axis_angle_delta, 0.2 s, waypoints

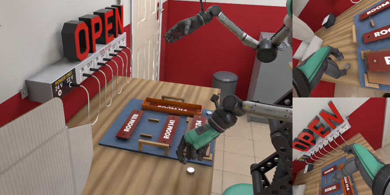R 557 -177 318, 29 87 -39, 86 -42 -31, 96, tips 15 -12 123, 21 106 124, 4 106 125, -13 107 122, -28 104 102. L 392 360 59, 1 0 -100, -91 -42 -1, 37, tips 15 -21 124, 23 -73 125, 6 -73 125, -10 -40 67, -21 -39 60. Base. Camera 360 1084 633, 23 -86 -45, -96 -26 2

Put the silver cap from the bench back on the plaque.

right position: 0.0 0.0 0.0
left position: 0.0 0.4 -1.1; rotation: 0.14 -0.04 0.99 0.2; thumb: 0.0 0.0 0.0; index: 0.0 0.0 0.0; middle: 0.0 0.1 0.0; ring: 0.0 0.0 0.0; little: 0.0 0.0 0.0
base: 0.0 0.0 0.0
